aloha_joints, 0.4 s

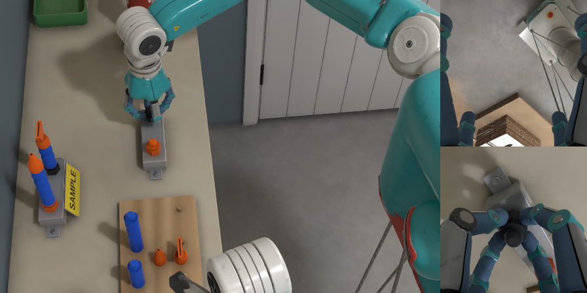R joints 38 78 -45 88 -96 80 99, 436 -516 901, 0 0 -100, -12 99 0, 20, tips 0 -16 123, 16 0 123, 0 17 123, -18 0 123. L joints 97 37 -69 98 -78 95 -9, 415 61 1108, 0 0 -100, 0 -100 0, 126, tips 0 73 123, 73 0 123, 0 -73 123, -73 0 123. Torso joints 487. Base. Camera 517 348 1965, -14 -57 -81, -97 25 0
[1.691, 0.649, -1.203, 1.705, -1.359, 1.659, -0.149, 1.00, 0.000, 0.073, 0.123, 0.073, 0.000, 0.123, 0.000, -0.073, 0.123, -0.073, 0.000, 0.123, 0.659, 1.360, -0.785, 1.532, -1.681, 1.400, 1.737, 0.16, 0.000, -0.016, 0.123, 0.016, 0.000, 0.123, 0.000, 0.017, 0.123, -0.018, 0.000, 0.123, 0.487, 0.000, 0.000, 0.000]

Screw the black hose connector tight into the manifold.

[1.690, 0.649, -1.204, 1.705, -1.360, 1.658, -0.149, 1.00, 0.000, 0.073, 0.123, 0.073, 0.000, 0.123, 0.000, -0.073, 0.123, -0.073, 0.000, 0.123, 0.658, 1.356, -0.782, 1.533, -1.688, 1.408, 2.659, 0.05, 0.000, -0.001, 0.114, -0.007, 0.000, 0.109, 0.000, -0.007, 0.109, 0.004, 0.000, 0.110, 0.488, 0.000, 0.000, 0.000]
